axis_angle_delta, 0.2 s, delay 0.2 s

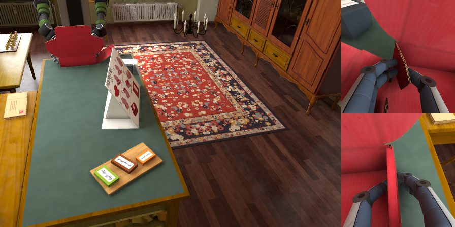R 592 -127 25, 64 -4 -77, 0 -100 4, 8, tips 0 -18 144, 12 3 148, -12 11 144. L 590 105 44, 83 -3 -56, 4 -99 11, 0, tips 0 9 146, 12 -10 147, -12 -6 146. Base. Camera 2434 102 942, -75 25 -61, 27 96 6

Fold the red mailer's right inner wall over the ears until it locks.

right position: -0.2 0.1 -1.1; rotation: -0.11 -0.99 -0.11 6.0; gripper: 0.0; thumb: 0.0 0.7 -0.2; index: 0.0 -1.1 -0.5; middle: 0.0 0.0 0.0
left position: -0.1 0.0 0.1; rotation: -0.13 -0.78 -0.61 0.3; gripper: 0.0; thumb: 0.0 -0.9 -0.4; index: 0.0 0.8 -0.3; middle: 0.0 0.4 -0.1
base: 0.0 0.0 0.0
